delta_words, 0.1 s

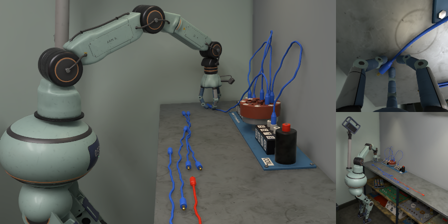R 175 417 1666, 0 100 1, -71 1 -71, 25, tips 0 -21 146, 17 10 146, -18 10 146. Base. Camera 432, -1 25 97, 100 5 0

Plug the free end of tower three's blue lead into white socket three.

R down 2 tipaway 0 close 21t500510496i488493494m513493494
